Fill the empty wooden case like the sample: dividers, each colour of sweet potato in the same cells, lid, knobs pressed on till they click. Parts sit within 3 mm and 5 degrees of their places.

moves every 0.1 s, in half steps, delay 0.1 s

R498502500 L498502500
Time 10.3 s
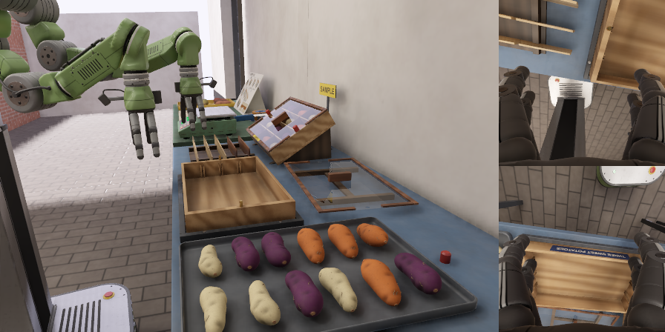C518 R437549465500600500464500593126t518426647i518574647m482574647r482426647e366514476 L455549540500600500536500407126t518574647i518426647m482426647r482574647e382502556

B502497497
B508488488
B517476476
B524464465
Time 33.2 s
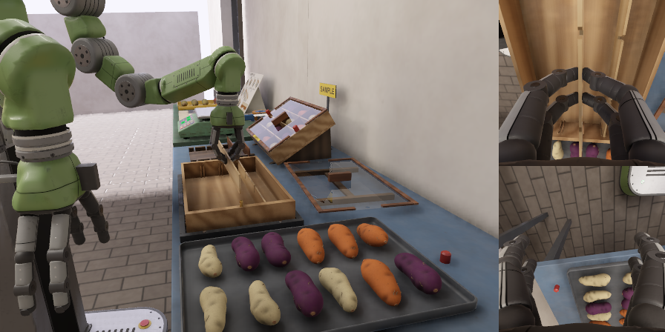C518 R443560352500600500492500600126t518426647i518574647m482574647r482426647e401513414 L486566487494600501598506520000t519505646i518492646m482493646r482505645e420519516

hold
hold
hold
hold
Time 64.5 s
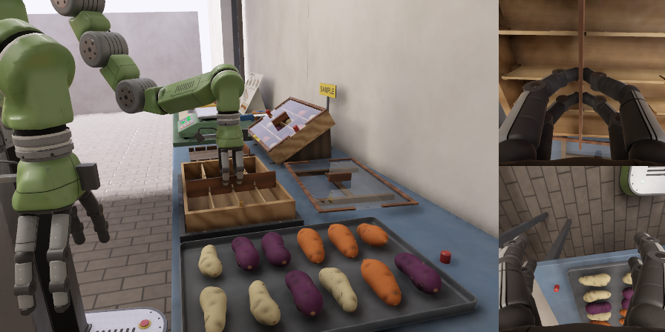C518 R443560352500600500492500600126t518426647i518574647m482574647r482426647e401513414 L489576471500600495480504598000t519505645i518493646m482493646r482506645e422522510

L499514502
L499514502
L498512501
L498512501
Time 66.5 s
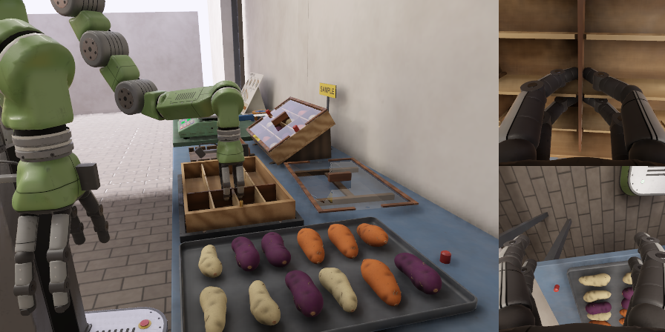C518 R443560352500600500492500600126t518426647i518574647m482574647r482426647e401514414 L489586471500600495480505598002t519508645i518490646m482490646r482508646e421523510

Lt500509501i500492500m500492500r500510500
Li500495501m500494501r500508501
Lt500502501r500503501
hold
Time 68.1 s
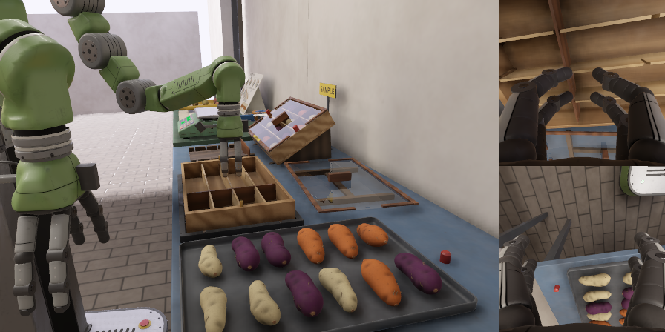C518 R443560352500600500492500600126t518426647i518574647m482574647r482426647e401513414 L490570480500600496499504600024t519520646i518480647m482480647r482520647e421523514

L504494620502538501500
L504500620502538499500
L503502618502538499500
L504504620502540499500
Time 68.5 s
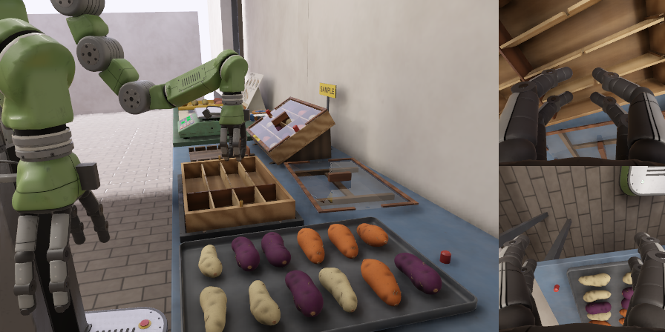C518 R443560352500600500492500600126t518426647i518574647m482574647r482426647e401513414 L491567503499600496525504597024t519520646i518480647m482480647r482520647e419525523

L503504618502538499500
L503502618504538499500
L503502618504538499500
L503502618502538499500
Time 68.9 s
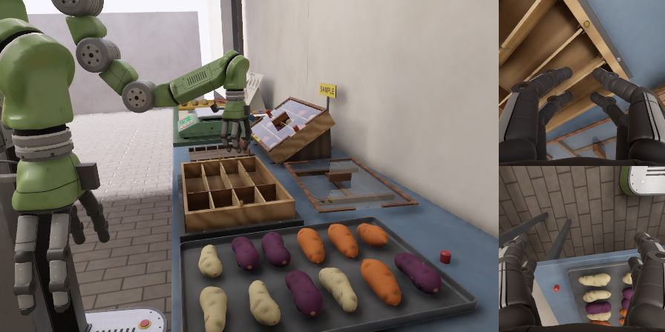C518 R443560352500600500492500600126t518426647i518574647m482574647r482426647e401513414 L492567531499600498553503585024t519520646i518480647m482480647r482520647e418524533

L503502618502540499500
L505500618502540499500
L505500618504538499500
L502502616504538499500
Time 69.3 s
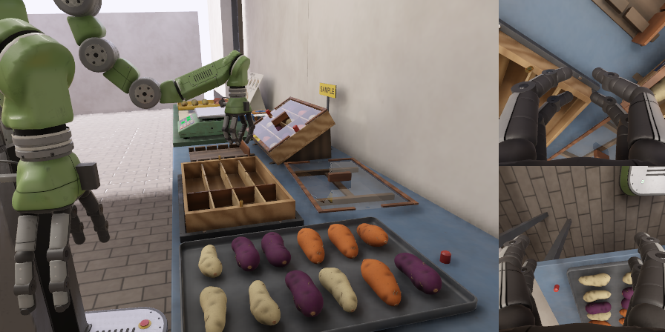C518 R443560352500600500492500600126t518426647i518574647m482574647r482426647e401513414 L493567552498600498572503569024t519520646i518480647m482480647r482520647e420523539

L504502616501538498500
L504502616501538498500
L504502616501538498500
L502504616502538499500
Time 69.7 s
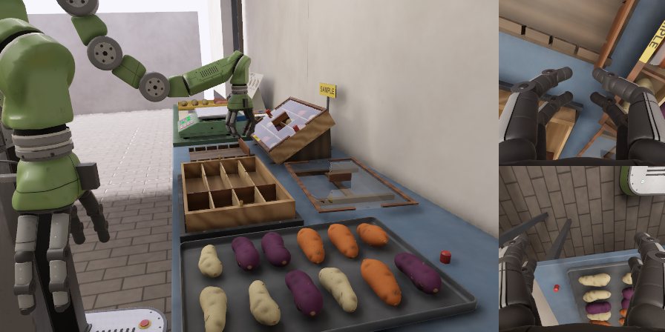C518 R443560352500600500492500600126t518426647i518574647m482574647r482426647e401513414 L494567576499600499588502547024t519520646i518480647m482480647r482520647e424519549

L503508612501536498500
L501516600501530498500
L501524571501518498500
L502526541504508499500
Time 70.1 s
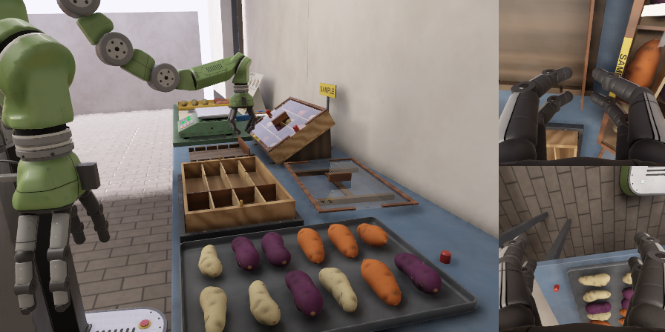C518 R443560352500600500492500600126t518426647i518574647m482574647r482426647e401513414 L495569599499600499597501524024t519520646i518480647m482480647r482520647e429512561

L500518515
hold
L498502499
hold
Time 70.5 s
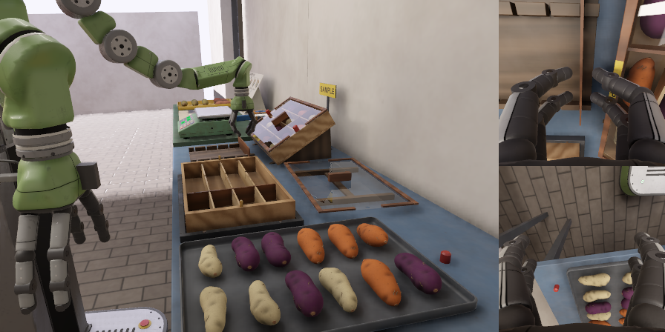C518 R443560352500600500492500600126t518426647i518574647m482574647r482426647e401513414 L495573605499600500598501520024t519520646i518480647m482480647r482520647e430510563

L498504501
L499516498
L499530496
L497546497
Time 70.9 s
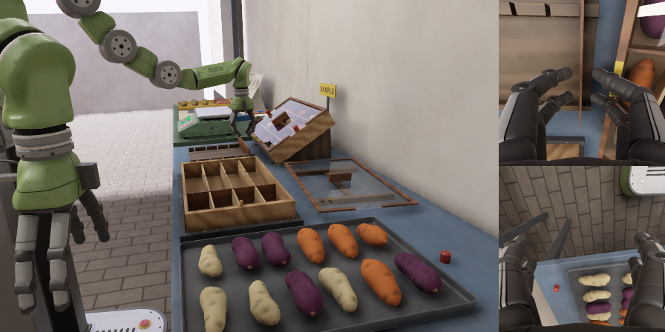C518 R443560352500600500492500600126t518426647i518574647m482574647r482426647e401513414 L495575605500600500598500520024t519520646i518480647m482480647r482520647e430511563

L497552497499500498500t500497500i500503500m500503500r500497500
L498546499t500495500i500506500m500506500r500495500
L498532499r500495500
L500516500t500495500i500506500m500506500r500495500
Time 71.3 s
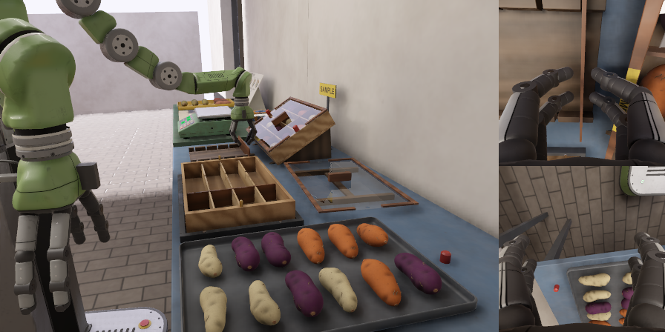C518 R443560352500600500492500600126t518426647i518574647m482574647r482426647e401513414 L495584604500600500598500520017t519517646i518484647m482484647r482517647e430512563

Lt500495500i500506500m500506500r500495500
Lt500495500i500506500m500506500r500495500
Lt500495500i500506500m500506500r500495500
Lt500495500i500506500m500506500r500495500
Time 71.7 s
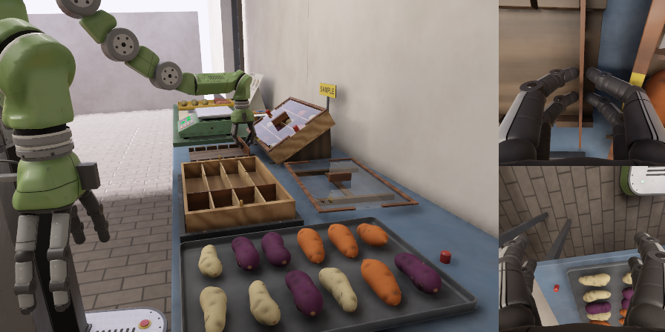C518 R443560352500600500492500600126t518426647i518574647m482574647r482426647e401513414 L495585604500600500598500520006t519511646i518489647m482489647r482512647e430512563

Lt500495500r500495500
Lt500499499i500503498m500503498r500498499
Lt500484491i500525485m500525485r500476487
Lt500470479i500543466m500543466r500458468
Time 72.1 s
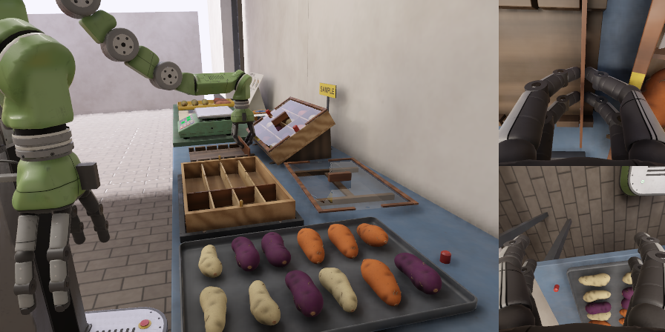C518 R443560352500600500492500600126t518426647i518574647m482574647r482426647e401513414 L495585604500600500598500520001t519509647i518492647m482492647r482509647e430512563

Lt500462469i500550450m500550450r500450451
Lt500463471i500550452m500550452r500451453
Lr500452454
Lr500452455
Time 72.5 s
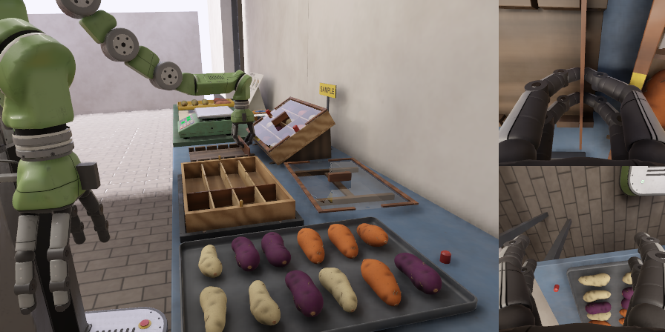C518 R443560352500600500492500600126t518426647i518574647m482574647r482426647e401513414 L495585604500600500598500520000t519506645i518494646m482494646r482507645e430512563

L499500498
hold
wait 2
L498484501
L498464501
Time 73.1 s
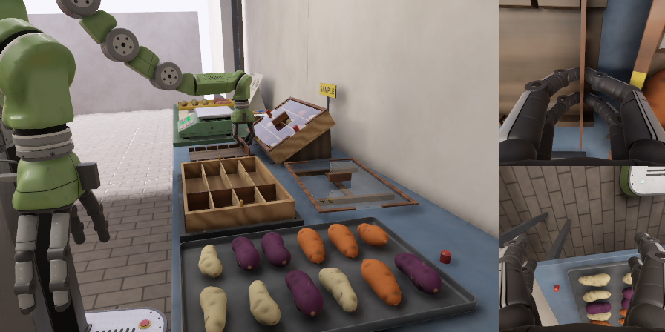C518 R443560352500600500492500600126t518426647i518574647m482574647r482426647e401513414 L495585604500600500598500520000t519506645i518494646m482494646r482507645e430512563

L500440500
L499426496498498501500
L497426482498492501500
L493438463499484503500
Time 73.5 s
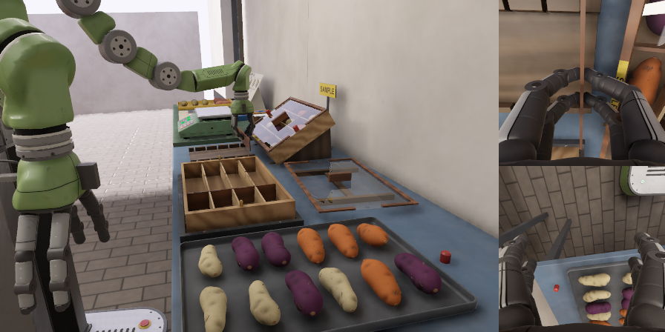C518 R443560352500600500492500600126t518426647i518574647m482574647r482426647e401513414 L495572603501600500598500521000t519506645i518494646m482494646r482507645e429511562

L491456438501474502500
L491472423499464503500
L488488414499460503500
L488494414499460503500
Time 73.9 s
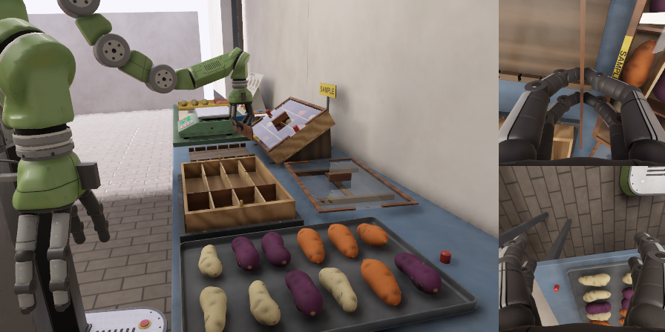C518 R443560352500600500492500600126t518426647i518574647m482574647r482426647e401513414 L494564593500600500593500537000t519506645i518494646m482494646r482507645e427514557

L488500414499460503500
L488502414499460503500
L488504414498460501500
L488502414496460501500
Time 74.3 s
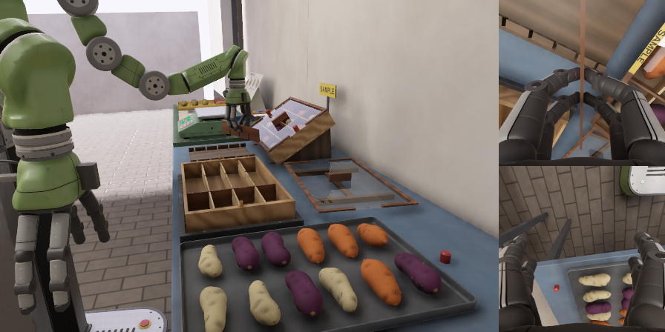C518 R443560352500600500492500600126t518426647i518574647m482574647r482426647e401513414 L491563573499600500576501564000t519506645i518494646m482494646r482507645e421520546

L489502416496460501500
L489502416499462502500
L489502416499462502500
L491500415498460501500
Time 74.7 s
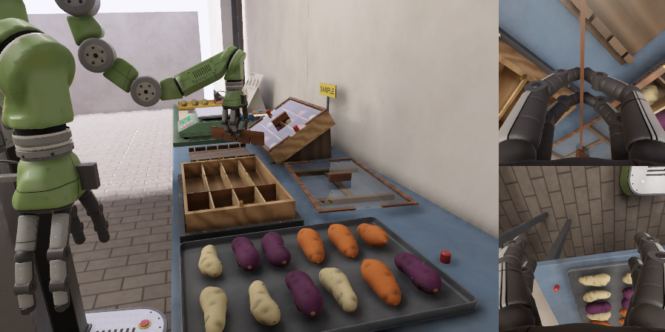C518 R443560352500600500492500600126t518426647i518574647m482574647r482426647e401513414 L489563555499600499556502583000t519506645i518494646m482494646r482507645e418523539

L489504416498460501500
L489502416498462501500
L489502416496462501500
L489502416496460501500e490502474
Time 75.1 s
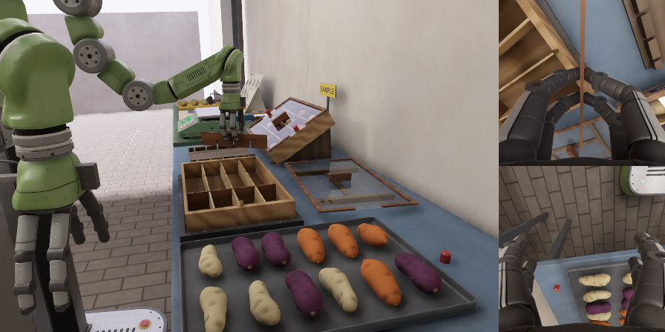C518 R443560352500600500492500600126t518426647i518574647m482574647r482426647e401513414 L488563540499600498533502594000t519506645i518494646m482494646r482507645e415525535

L489502416496460501500e492502475
L489502416498460501500e492504475
L489504416498460501500e494506475
L491506415498462501500
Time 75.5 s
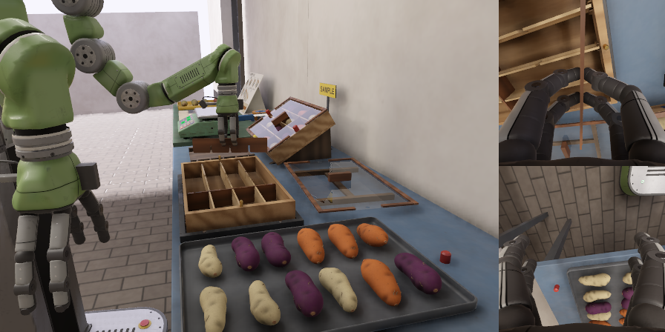C518 R443560352500600500492500600126t518426647i518574647m482574647r482426647e401513414 L485563522499600496506504600000t519506645i518494646m482494646r482507645e413526529

L489510418498468499500
L489516424498474499500
L493526450498484501500
L497532476
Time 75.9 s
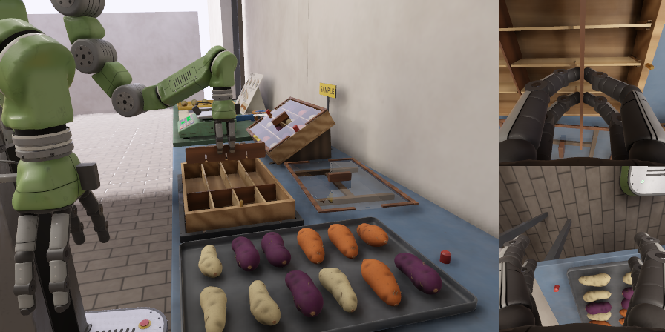C518 R443560352500600500492500600126t518426647i518574647m482574647r482426647e401514414 L484565505500600496482504598000t519506645i518494646m482494646r482507645e412527524

L498524494
hold
hold
hold
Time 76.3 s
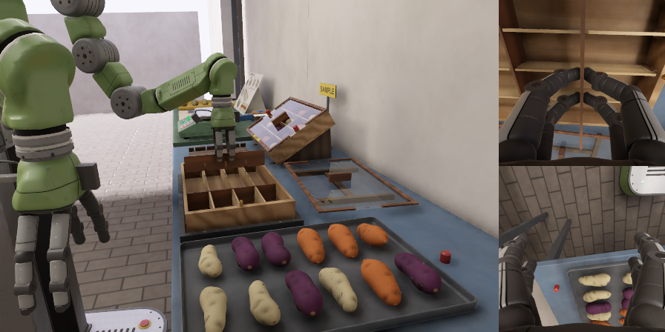C518 R443560352500600500492500600126t518426647i518574647m482574647r482426647e401514414 L483569502500600495479505598000t519506645i518494646m482494646r482507645e412528523

L498502501
hold
hold
L498506501
L498510501502502499500
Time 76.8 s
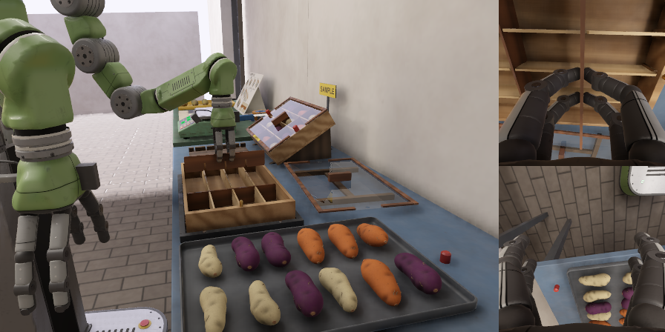C518 R443560352500600500492500600126t518426647i518574647m482574647r482426647e401514414 L483569502500600495479505598000t519506645i518494646m482494646r482507645e412528523

L499512502
L499512502
L498512501
L498512501
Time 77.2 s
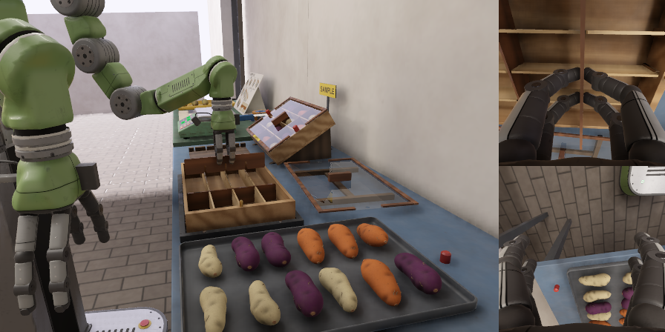C518 R443560352500600500492500600126t518426647i518574647m482574647r482426647e401514414 L483571502500600496480504598000t519506645i518494646m482494646r482507645e412529523

L498512501
L498512501
L498514501
L501516502
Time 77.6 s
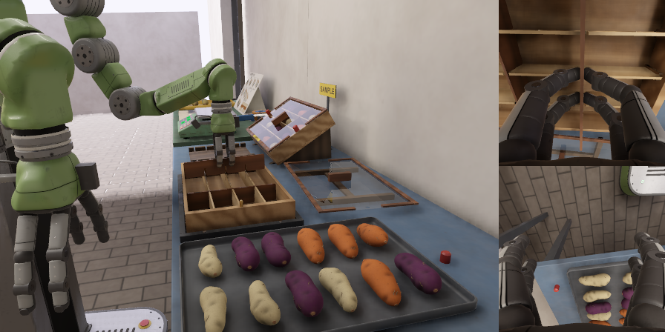C518 R443560352500600500492500600126t518426647i518574647m482574647r482426647e401514414 L483573501500600496480504598000t519506645i518494646m482494646r482507645e411529523

L501516502
L501514502
L500514500
L498514501
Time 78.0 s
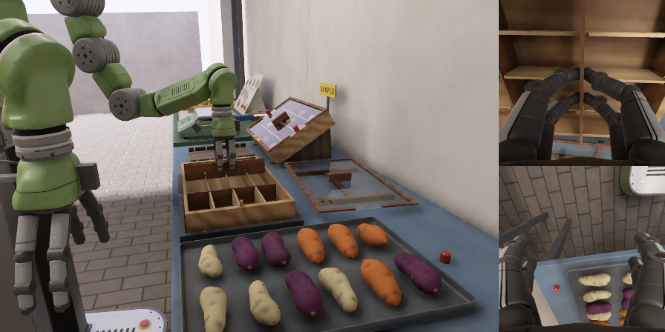C518 R443560352500600500492500600126t518426647i518574647m482574647r482426647e401514414 L483576502500600496480504598000t519506645i518494646m482494646r482507645e411530524

L498514501
L499512502
L501512502
L500512500
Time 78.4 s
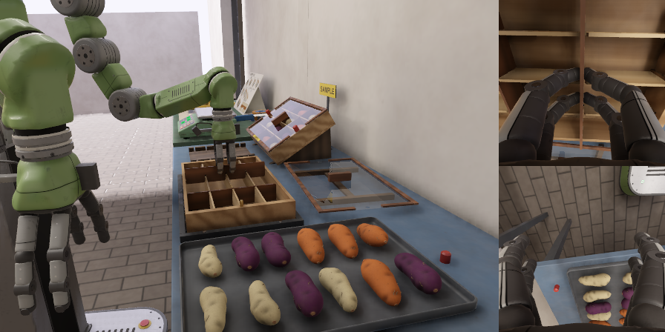C518 R443560352500600500492500600126t518426647i518574647m482574647r482426647e401514414 L483578502500600496480504598000t519506645i518494646m482494646r482507645e410530524

L498514501
L498514501
L498514501
L500514500
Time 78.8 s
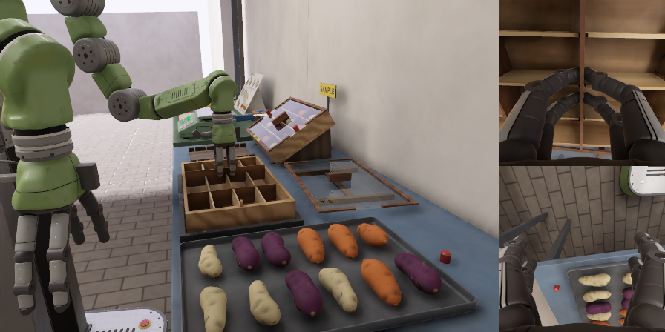C518 R443560352500600500492500600126t518426647i518574647m482574647r482426647e401514414 L483581502500600496480504598000t519506645i518494646m482494646r482507645e410530524

L500514500
L498512501
L498512501
L498514501t499465473i500550451r500452454
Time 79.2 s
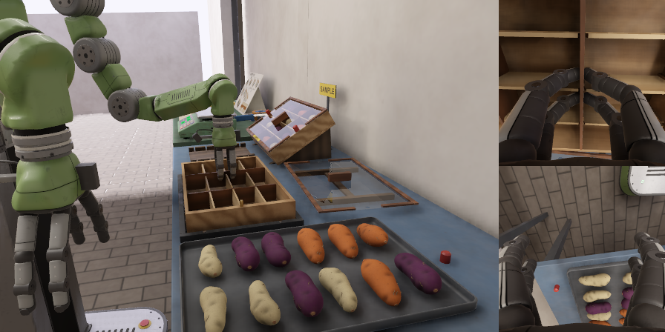C518 R443560352500600500492500600126t518426647i518574647m482574647r482426647e401514414 L483583501500600496480504598000t519506645i518494646m482494646r482507645e410531524

L500512500
L499510502t500472481i500542466m500541467r500459468
L499506502t500489495i500517492m500517492r500484492
Lt500501500i500500501m500500501r500500501
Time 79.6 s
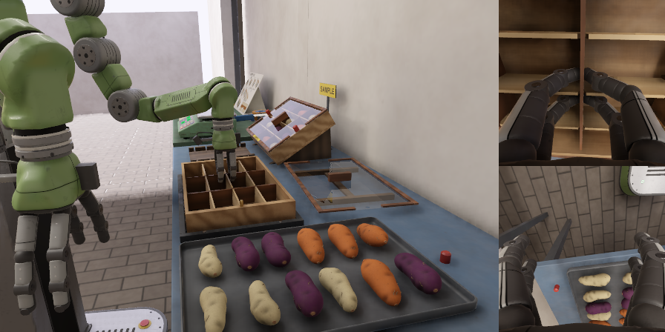C518 R443560352500600500492500600126t518426647i518574647m482574647r482426647e401514414 L483585501500600496480504598000t519507645i518494646m482494646r482507645e409531524

Lt500501500i500499500m500499500r500501500
Lt500501499i500499499m500499499r500501499
Lt500501499i500499499m500499499r500501499
Lt500506500i500494500m500494500r500505500
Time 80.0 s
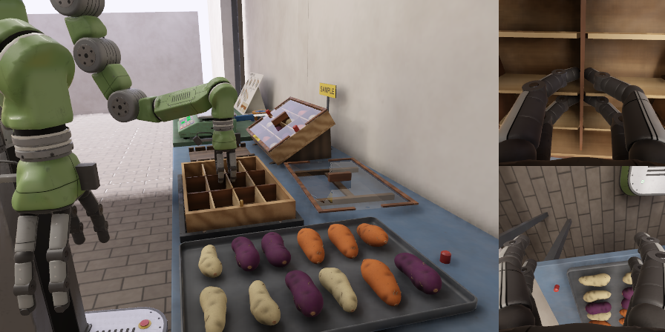C518 R443560352500600500492500600126t518426647i518574647m482574647r482426647e401514414 L483585502500600496480504598002t519509645i518491646m482491646r482510646e409531524

L498502501t500509501i500491500m500491500r500508501
Lt500507501r500506501
Lt500502501i500496500m500496500
hold
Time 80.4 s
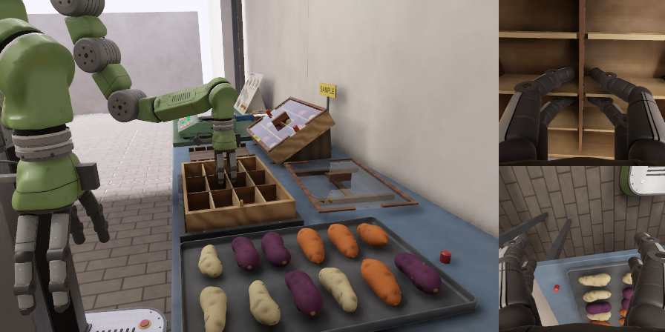C518 R443560352500600500492500600126t518426647i518574647m482574647r482426647e401514414 L483586502500600496480504598018t519517646i518483646m482484646r482516647e409531524

hold
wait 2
L498486501t500501500
L498468501
L498444501
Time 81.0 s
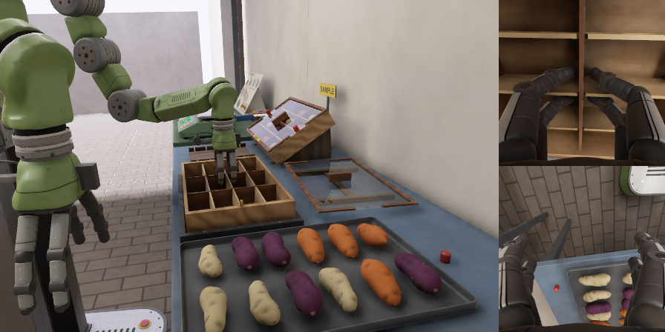C518 R443560352500600500492500600126t518426647i518574647m482574647r482426647e401514414 L483585502500600496480504598018t519517646i518483646m482483646r482516647e409531524

L497428505
L490422522
L480428544502500501500
L469446570
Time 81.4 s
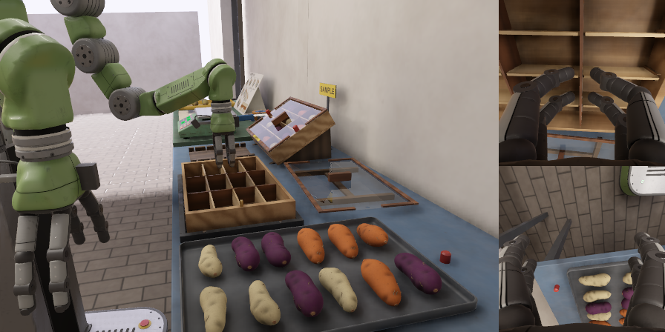C518 R443560352500600500492500600126t518426647i518574647m482574647r482426647e401514414 L483571503500600496480504598018t519517646i518483646m482483646r482516647e410529524

L461464591
L456484601
L453494605
L453500605502500501500
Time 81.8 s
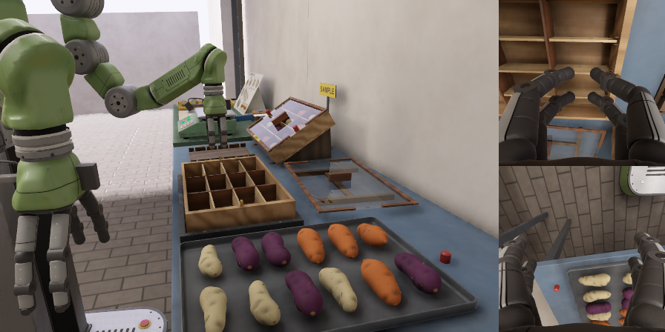C518 R443560352500600500492500600126t518426647i518574647m482574647r482426647e401514414 L476562520501600496480504598018t519517646i518483646m482483646r482516647e404528529

L455502604
L455504604
L453504605
L451502605
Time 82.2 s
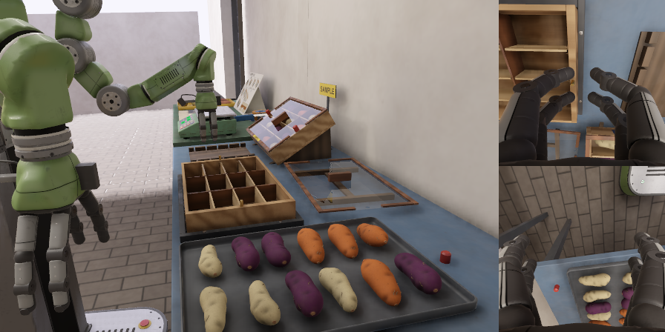C518 R443560352500600500492500600126t518426647i518574647m482574647r482426647e401514414 L466561540500600497480503598018t519517646i518483646m482483646r482516647e395527533

L451502605
L448502604504500501500
L448502602
L447502600
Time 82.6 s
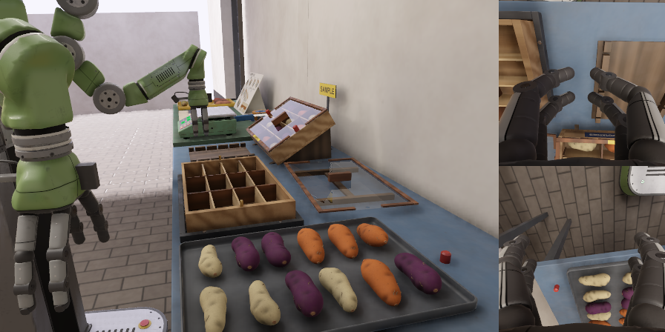C518 R443560352500600500492500600126t518426647i518574647m482574647r482426647e401514414 L455561564501600498480503598018t519517646i518483646m482483646r482516647e389526536

L445502601
L445502599
L443502599
L441500600
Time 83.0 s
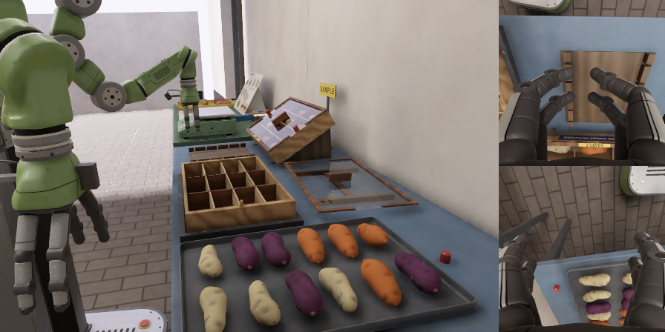C518 R443560352500600500492500600126t518426647i518574647m482574647r482426647e401514414 L446561581501600498480502598018t519517646i518483646m482483646r482516647e389524538

L440500598502500501500
L440502596
L440502596
L442502591502500501500
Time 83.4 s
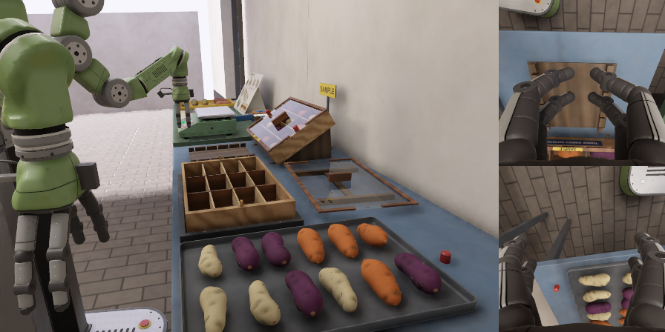C518 R443560352500600500492500600126t518426647i518574647m482574647r482426647e401514414 L434560601501600498481502598018t519517646i518483646m482483646r482516647e390523544

L448500583
L459500565
L472500544
L486502521
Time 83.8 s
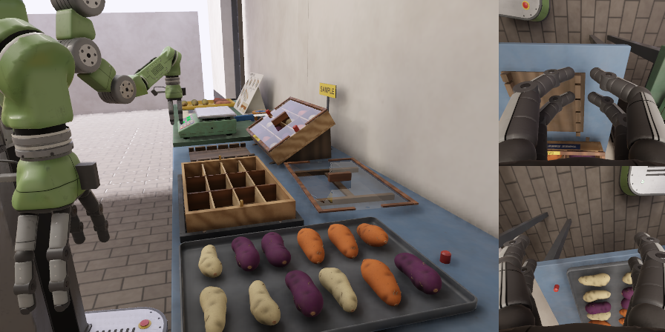C518 R443560352500600500492500600126t518426647i518574647m482574647r482426647e401514414 L424560618500600498481502598018t519517646i518483646m482483646r482516647e391521553

Le493456490
Le493458485
L500502500502500499500
hold
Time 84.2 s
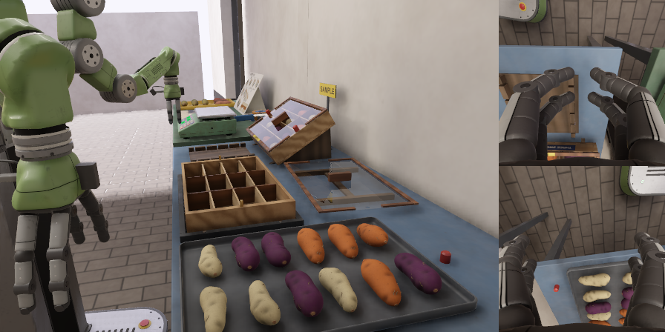C518 R443560352500600500492500600126t518426647i518574647m482574647r482426647e401514414 L423560621500600499481501598018t519517646i518483646m482483646r482516647e391520555

hold
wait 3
L499504498
hold
hold
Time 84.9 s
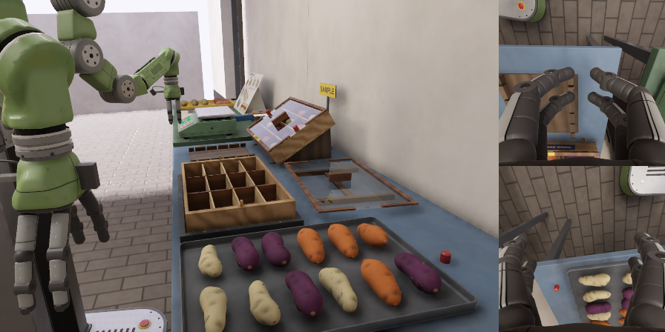C518 R443560352500600500492500600126t518426647i518574647m482574647r482426647e401514414 L423560621500600500481500598018t519517646i518483646m482483646r482516647e391521554

hold
R515504516t500505500i500495500m500495500r500505500
R536508535500498500500t500511500i500489500m500489500r500511500
R557512556500494500500t500511500i500489500m500489500r500511500
